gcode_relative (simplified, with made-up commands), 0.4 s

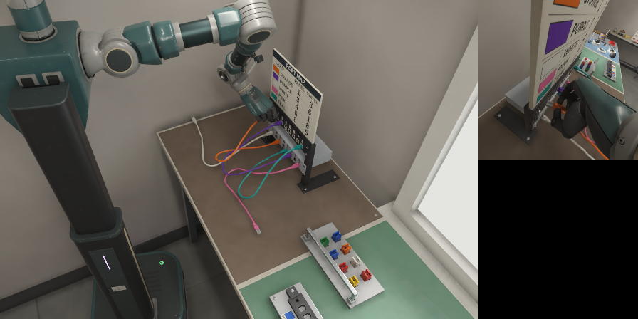R 202 -599 985, 13 -32 -94, -88 -47 4, 3, tips 17 34 106, 18 58 108, 7 45 63, -11 43 55, -22 42 51. Base. Camera -835 -306 1908, 67 -12 -73, -18 -98 0

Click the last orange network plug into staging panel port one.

G91 G1 X1.8 Y-1.1 Z-3.1 A-5.4 B-2.0 C-3.9 S0.1
